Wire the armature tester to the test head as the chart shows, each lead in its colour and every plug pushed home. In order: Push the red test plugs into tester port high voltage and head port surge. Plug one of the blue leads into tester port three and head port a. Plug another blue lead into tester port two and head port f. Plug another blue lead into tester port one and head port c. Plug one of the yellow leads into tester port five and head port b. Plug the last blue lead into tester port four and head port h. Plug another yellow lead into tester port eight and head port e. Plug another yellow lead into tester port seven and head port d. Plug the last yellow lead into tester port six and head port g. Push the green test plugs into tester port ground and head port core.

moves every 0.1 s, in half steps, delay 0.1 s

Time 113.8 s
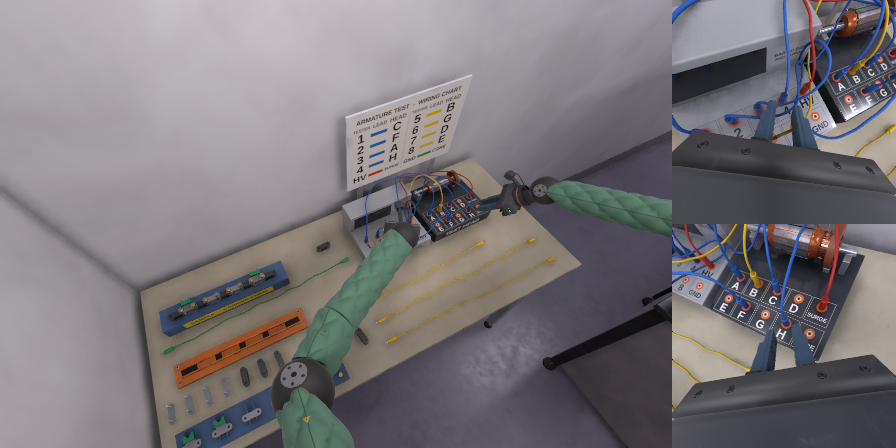C555 R625735437442576528544500590022e723639326 L548734414513575565598500481022e478661271

R530460484486478467500 L487444437465520508500e474438517
R528464485488478467500 L481454438465522508500e479444514
R522470481490478467500 L473472437465522510500
R518470480490478467500 L464484434465520512500
R511476477492478467500 L458498432465520512500
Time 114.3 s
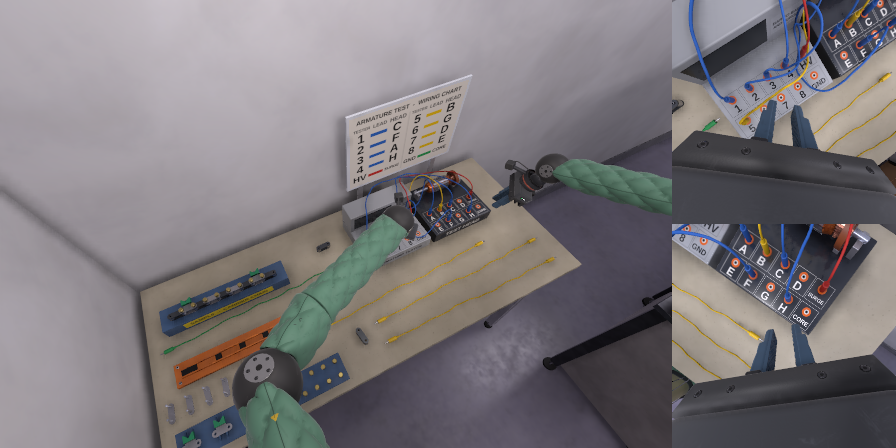C555 R632728433463592510525500597022e722632329 L542725398514592537593500464022e468647272

R507484477492478467500 L452508433465520514500
R501492476494478464500 L448512433466522516500e507484509
R495498474496478464500 L448516433468522516500e510486513
R491504473498478464500e449512534 L446516434468520518500e509488511
R487510473498478466500e447514534 L446516434470520519500e513492511
